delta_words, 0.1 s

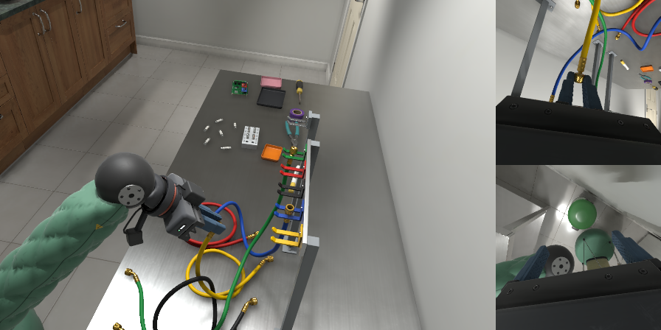R -543 605 116, 0 100 0, -85 0 -53, 110. L -14 536 476, 68 69 25, -35 0 94, 16. Camera 818, 6 63 77, 100 -9 0

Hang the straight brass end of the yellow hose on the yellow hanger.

R right 0 tipaway 0 L right 25 up 29 near 24 tipaway 2 cw 12 tipright 8 close 16
